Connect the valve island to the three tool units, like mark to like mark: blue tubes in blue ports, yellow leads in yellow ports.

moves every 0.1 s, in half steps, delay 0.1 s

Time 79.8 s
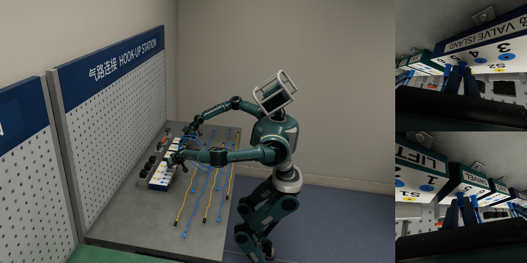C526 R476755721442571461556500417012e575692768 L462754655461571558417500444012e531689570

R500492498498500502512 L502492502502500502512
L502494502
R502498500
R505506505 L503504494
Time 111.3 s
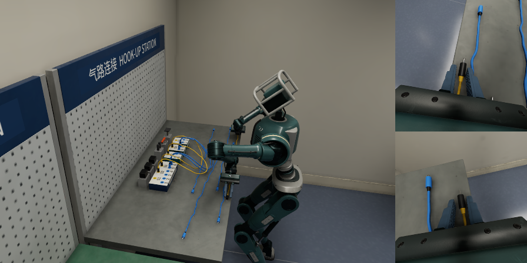C526 R588770801512570570598501481021e643697785 L549770597487571431402500519019e527686583

R502508502
hold
hold
hold
R499478496490504503500 L494470503510496503500
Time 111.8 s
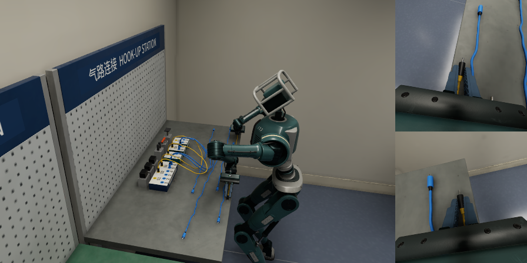C526 R587770801512570570598502482012e643697785 L549770597487571431402500519012e527686583

R491444491481508508500 L485440508520492505500
R476414483476510515500 L479418509528488506500
R463404477474512517500e515510494 L470410510529488506500
R447410473471514518500 L460414513531488506500
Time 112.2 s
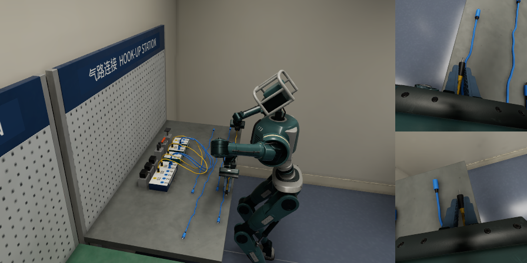C526 R584756799510580559597506476012e649698784 L546756599488581442401494512012e536673566

R435420469471514518500 L452424516533486506500
R424436462471514518500 L441438517533486506500
R413452456471514520500 L431450519533486506500e543492447
R401468453471514520500 L420462522533486506500e531500462
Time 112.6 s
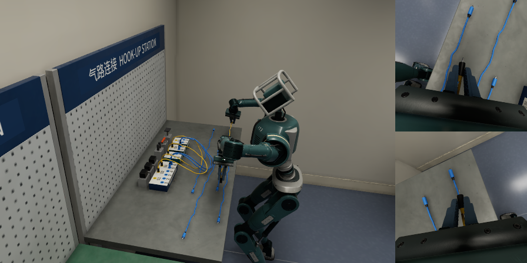C526 R572742793505590542593511466012e642696786 L537742601489591460401489502012e546669552

R395478452469514520500 L412472523533486508500e519510474
R393484452471514520500 L408482524533486508500e511514481
R393486452471514522500 L404484526535486509500e503514490
R392486450471514522500 L402486526535488509500e499514496
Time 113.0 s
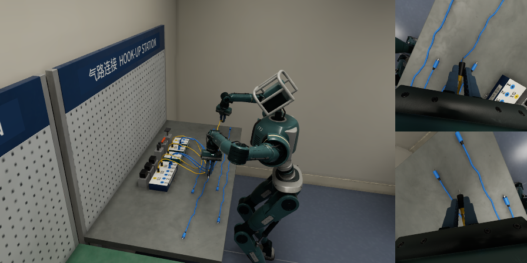C526 R547736781493598519586516451012e622690787 L516734607487598485402485486012e550670546

R392484450471514520500 L402486526533488508500
R392484450471514520500 L402486526533486508500
R391484452471514520500 L402484526535486509500
R391484452471514522500e436490482 L400484525535486509500e482512514
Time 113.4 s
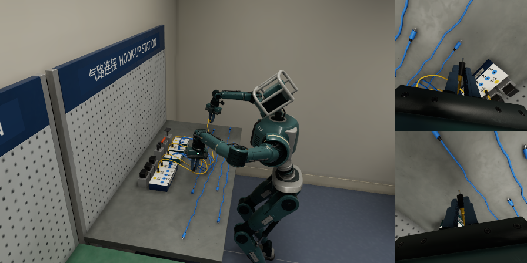C526 R527733771481598500579516441012e610687785 L497731612482598506404484475012e549673547

R391484452473514521500e438492480 L400484527533486508500e479510519
R391482454473514521500e437498476 L402484527533486508500e475516523
R391484452471514520500e437504474 L402484527535486509500e472522527
R391486452471514522500e437510470 L402488527535486509500e472524529
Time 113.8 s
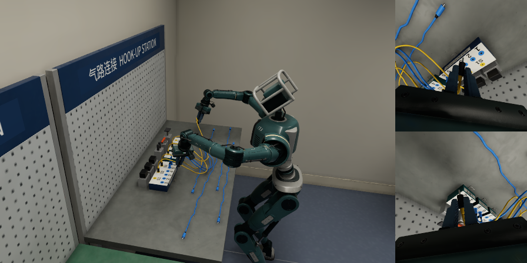C526 R500728759464591480569511429012e592686779 L473726618474592531409488460012e543677552

R391490454471514522500e438516468 L402494527535488509500e469526536
R395508456473514521500e438522464 L406514526533488508500
R402532459475512519500 L412538525531488506500
R424564468480510516500 L431568521528488506500
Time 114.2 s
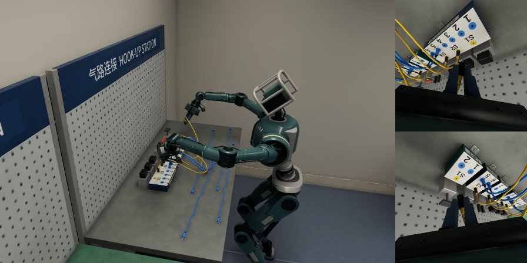C526 R480727750451580467561505421012e581689773 L455726622467581548413494451012e538682558

R445588477484508512500 L450586516522490505500
R469588488491504509500 L472582511514494504500
R486572496 L489566507508498501500
R498540500 L497538504
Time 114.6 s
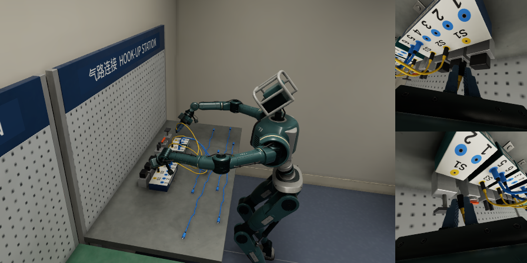C526 R467742744442571460556500417012e574700767 L443741625461572558417500444012e533695564

R500514500500500500500
hold
L502500500
hold
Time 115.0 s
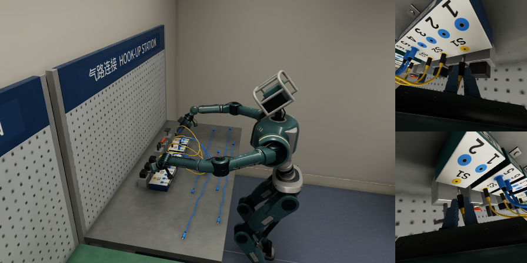C526 R466747744441571460556500417012e573703766 L442746625461571559417500444012e533698565

hold
R502512502 L500512500
R501524504 L500524498e497506504
R499524504 L500524498
R498516500 L500518500
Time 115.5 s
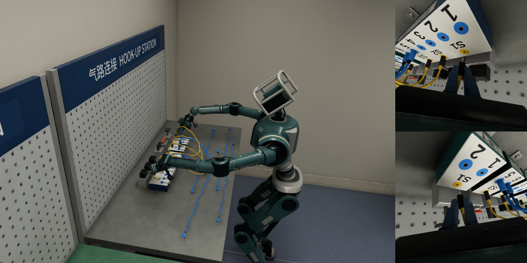C526 R467750745442571460556500417012e573704766 L442748625461571559417500444012e533699565

R500512500 L500512500
R502510500 L500510500
R502510502 L500510498498500500500
R502516502502500498500 L502516498
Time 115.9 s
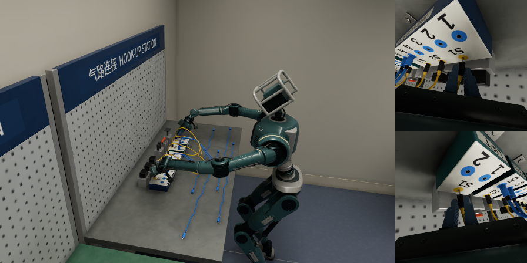C526 R467753745441570460556500417012e573706766 L442751625461571559417500444012e533701565

R504532503503500494500e493502493 L503530496496500497500
R506544503505500493500 L503544494495500495500
R508554503505500491500 L505554493491500493500
R508562503506500487500 L505564493489500492500
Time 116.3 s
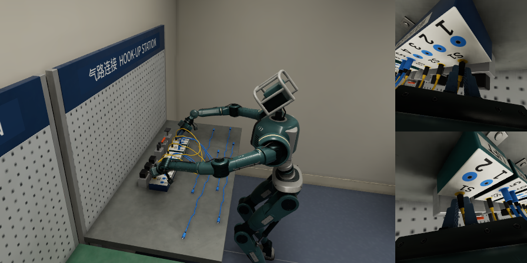C526 R467755745441571461556501417012e573706765 L442754625460571558417500444012e532702566

R510560503506498487500 L505560493
R508558503 L505558493
R506542501503498490500 L503542494493502491500
R504524501501498492500 L502522498497502494500
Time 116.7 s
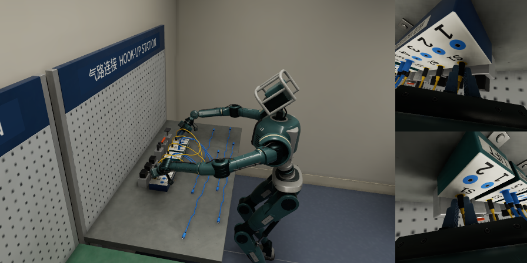C526 R467756745440570461555501417012e573707765 L442755625459571558418499443012e532703567

R502508498501498494500 L500508500498502498500
R500496498500498498500 L500496502
R501492496 L500492502500500498500
hold
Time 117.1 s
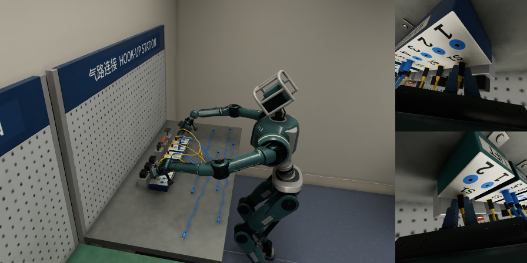C526 R467756745441571461556501417012e573707766 L442754625461571558417500444012e533702566

hold
R501494496498500500512 L500494502502500502512
R501496496 L500496502
L500498500
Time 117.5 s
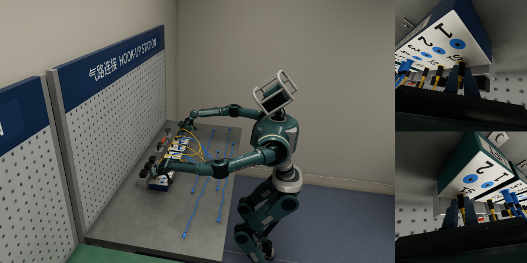C526 R467755745442571461556500417022e573706765 L442754625460571559417500444018e533702566

R503500504 L503502494
R517476512502498500500 L513478479498500500500
R531448522504498497500e528462530 L523452467492502499500e515458462
R535428525515494490500e516470520 L523434467480508495500e507442481
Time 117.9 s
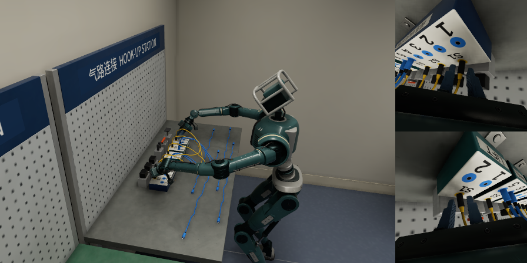C526 R469752746442571461557501418024e576703769 L444750622460571558417499444024e535698561

R528420520524488483500e497436504 L515430476471512492500e497438508
R524428519529486480500 L512436483465514491500
R527434524531486480500 L516442484463514491500
R541454529531486478500 L526452489465514493500
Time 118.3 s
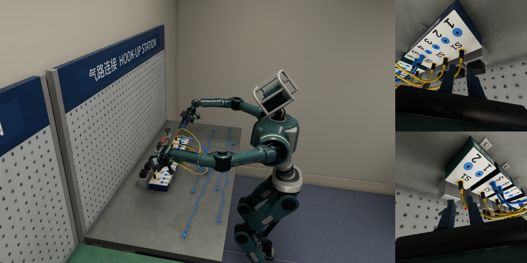C526 R474738750452582469563507422024e576693769 L447738618468582546413493451024e534689563

R550468537531486478500 L535462494465514493500
R559482544529486480500 L547476498463514491500
R566494551529488480500 L556486503465514491500
R571502558531488478500e530478518 L564498506465514491500e507462507
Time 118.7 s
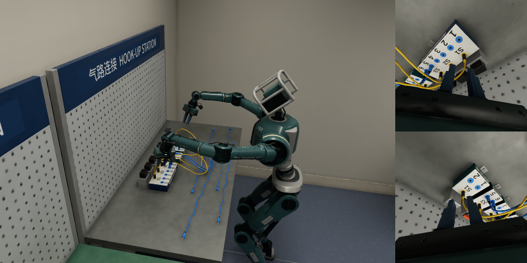C526 R486730759470594487573514433024e578684770 L456729616477595523407486465024e534678567

R573504556531486478500e532478518 L568504507465514493500
R573504556529486480500 L572506507465514493500
R575504558529486480500 L572506507465514491500
R575504560529486478500 L570506507465514491500
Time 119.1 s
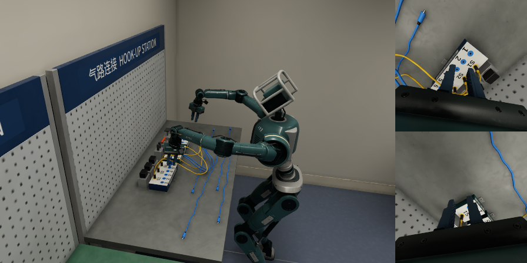C526 R500731770483598505580517443024e584681774 L469730618482598502404483477024e535672567

R573504558529486478500 L568510507463514491500e499474526
R569510555531486480500 L564518506463514491500e496478534
R566516553531486480500 L560526506465514491500e493486537
R562526550531488478500 L552536503465514491500
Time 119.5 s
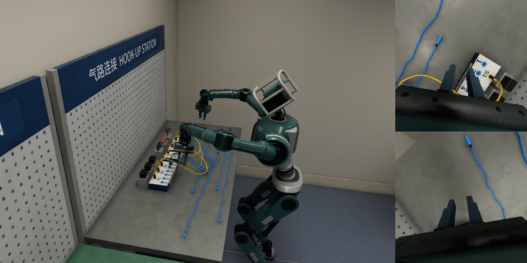C526 R518733784497596529589515457024e594681779 L486733619487596474401485494024e535666575

R555536545529488478500 L544542502465514491500
R549552543529486478500 L540554503465514491500
R543562538531486480500e505512505 L536562503465514491500
R538572535531486480500 L532566500465514493500
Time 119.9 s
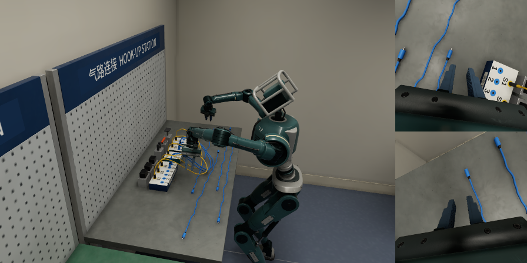C526 R529742794508586550595509469024e597683781 L495744620489586451401491507024e531669586

R532576530529486480500 L530564500465514493500
R527568524524488483500 L524556501471512494500
R520550517520492488500 L518542502478508495500e492526547
R511526509511496493500 L510522499488504496500
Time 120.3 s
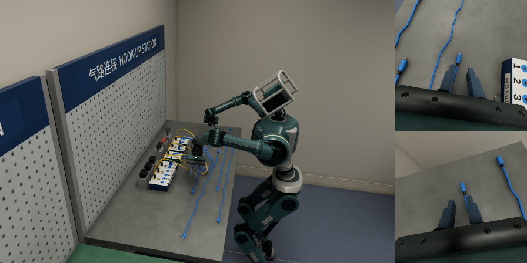C526 R535756799513575565598502479024e596687781 L500755620487574434401498517024e528676596

hold
L500500500
R500500500500500500500
R499502504 L499502496
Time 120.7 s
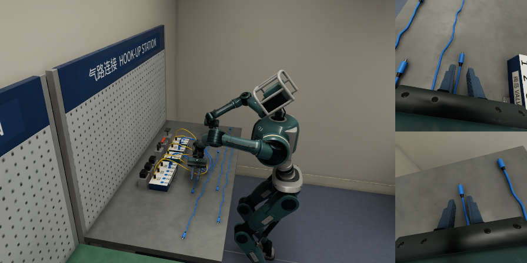C526 R536759800514571569598500480024e594688780 L502758620487571430402500519024e527677599

R503514521e509518505 L495514477
R509528539e515524508 L491528459
R512540550e513522506 L492538453e495530461
R510542548 L492542457e495538459
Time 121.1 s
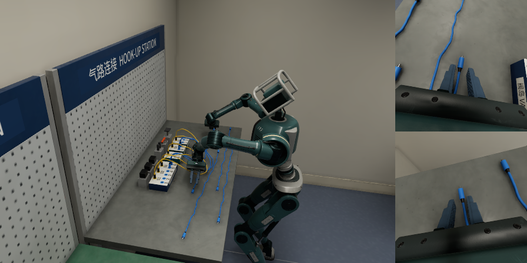C526 R538764808514571569598500480024e596692781 L500763613487571431402500519024e527680594

R506538529 L494538469
R502530514500498500500 L496530485
R501518506 L501518494
hold
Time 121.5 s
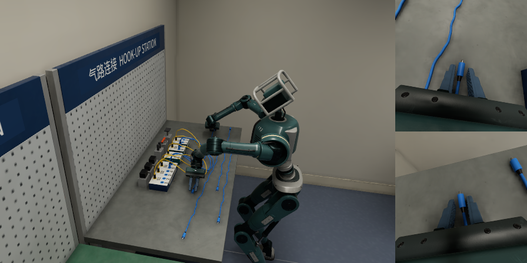C526 R539770812514571569598500481024e596695781 L499769609487571431402500518024e526685591

L500504500
hold
R500504500500500500476 L500504500500500500476
hold
hold
